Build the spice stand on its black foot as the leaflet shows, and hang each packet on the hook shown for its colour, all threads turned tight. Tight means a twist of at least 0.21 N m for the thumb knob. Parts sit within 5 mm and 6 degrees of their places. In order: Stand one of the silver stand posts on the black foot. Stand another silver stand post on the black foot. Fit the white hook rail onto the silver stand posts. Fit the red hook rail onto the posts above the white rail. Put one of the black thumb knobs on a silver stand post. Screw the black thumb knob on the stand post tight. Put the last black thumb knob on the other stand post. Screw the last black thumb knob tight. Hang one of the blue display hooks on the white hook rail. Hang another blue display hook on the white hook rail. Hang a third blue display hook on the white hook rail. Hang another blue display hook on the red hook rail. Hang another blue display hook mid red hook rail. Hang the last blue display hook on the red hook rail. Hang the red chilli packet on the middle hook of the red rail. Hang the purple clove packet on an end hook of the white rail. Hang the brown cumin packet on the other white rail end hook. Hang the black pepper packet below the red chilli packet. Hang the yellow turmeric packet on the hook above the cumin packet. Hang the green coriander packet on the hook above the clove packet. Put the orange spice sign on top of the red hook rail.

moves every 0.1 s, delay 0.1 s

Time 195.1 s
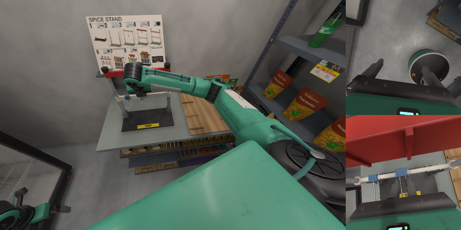C549 R455607383492586550599500515019e550583359 L369669248500600500590500544110e347563174 E474549

R501504501
R501505500
R502505500
R502505499
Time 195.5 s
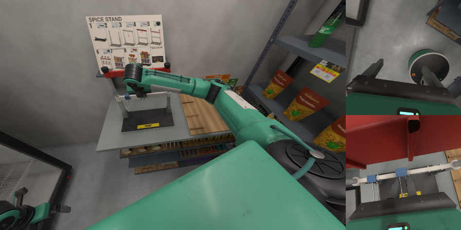C549 R455608384492586550599500515019e550583359 L369669248500600500590500544110e347563174 E474549

R501505499
R501505499
R501505500
R502505500
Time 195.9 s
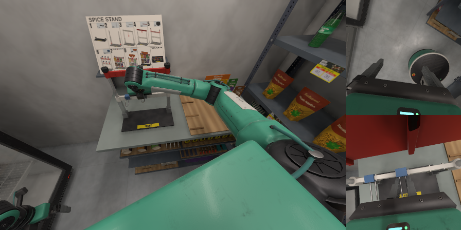C549 R455611384492586550599500515019e550585358 L369669248500600500590500544110e347563174 E474549

R502505500
R502505499
R501505499
R501505499
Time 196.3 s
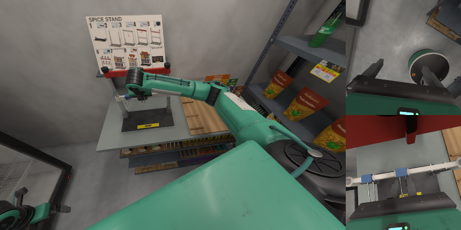C549 R455614384492586550599500515019e550586358 L369669248500600500590500544110e347563174 E474549

R501503499
hold
hold
R502501500499501500515
hold
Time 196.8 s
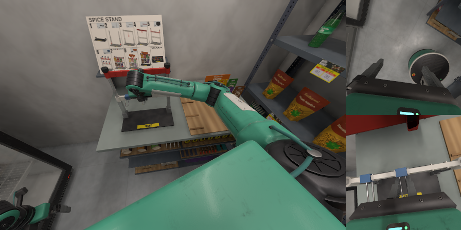C549 R455614384492586550599500515019e550587358 L369669248500600500590500544110e347563174 E474549

hold
R501499499
R501497498
R502491495e500493502
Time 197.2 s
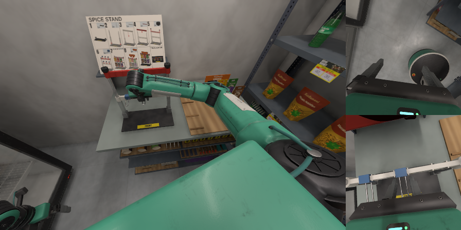C549 R455615384493587550599500514034e550587358 L369669248500600500590500544110e347563174 E474549

R504483490
R514477486
R525476484
R541486490
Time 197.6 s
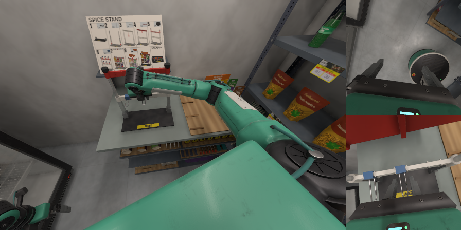C549 R457610380493587550599500514034e552584358 L369669248500600500590500544110e348563174 E474549

R551500496
R557508500500500500500
R557509500e558501489
R557509500e558497486
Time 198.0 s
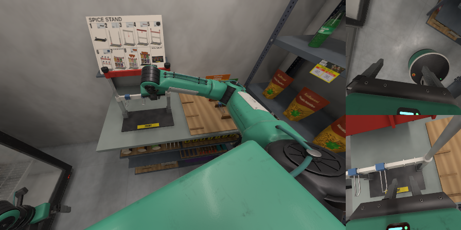C549 R478608378492586550599500514034e576585356 L369669248500600500590500544110e347563174 E474549

R556509500e558495483
R556509500500500500500
R556509500
R557508500
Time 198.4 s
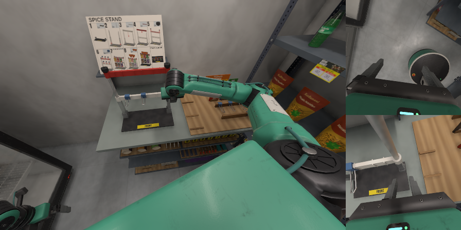C549 R501612378492586550599500515034e600582347 L369669248500600500590500544110e347563174 E474549

R556508500
R556509499501500500500
R556509499
R556508498
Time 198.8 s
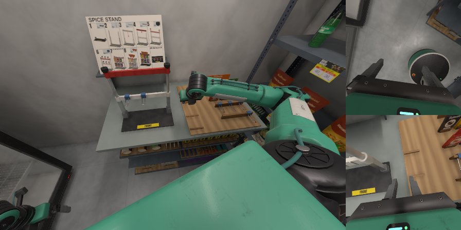C549 R524616379492586551599500515034e623575332 L368669248500600500590500544110e347563174 E474549

R555508497
R555509497
R555509496
R555508496
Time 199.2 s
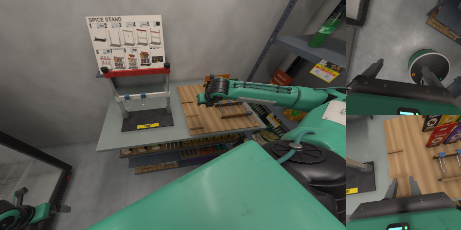C549 R547620378492586551599500515034e639560313 L368669249500600500590500544110e347563174 E474549

R555508496
R555508496
R555508495501500500500e512465460
R555508495e509470462
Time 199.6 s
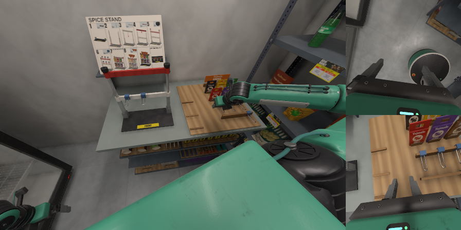C549 R570624377492586551599500515034e647544295 L368669249500600500590500544110e347563174 E474549

R555508496
R556509496
R555508496
R555508495
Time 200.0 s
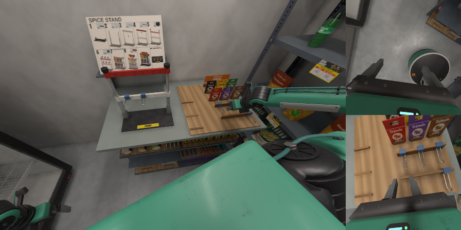C549 R591627376492585552599500516034e648535285 L368669249500600500590500544110e346563174 E474549

R555508496501500500500
R555508496
R554509496e495483496
R550513497
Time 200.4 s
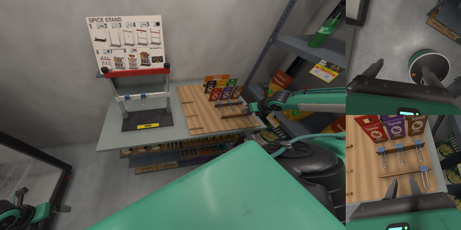C549 R613631374492585552599500516034e647525279 L368669249500600500590500544110e346563174 E474549

R542518500
R526519502
R511517504
R502511502
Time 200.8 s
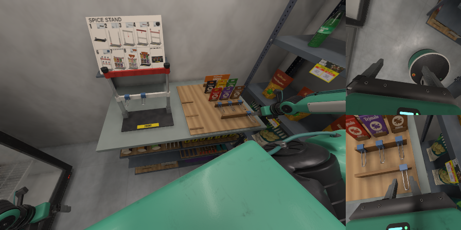C549 R631639375492585552599499516034e646525283 L368669249500600499590500544110e346563174 E474549

hold
hold
hold
hold
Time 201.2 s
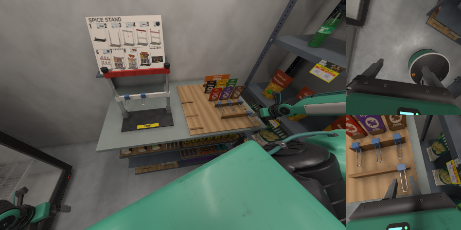C549 R631641375492585552599499516034e646526284 L368669249500600500590500544110e346563174 E474549

hold
R499498499
R498498499
hold
hold
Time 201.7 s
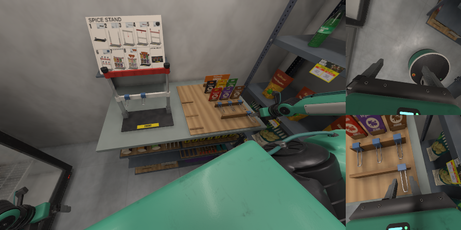C549 R630640375492585552599499516034e646525283 L368669249500600499590500544110e346563174 E474549

hold
R500507503501500500500
R500515507
R499519510501500500500
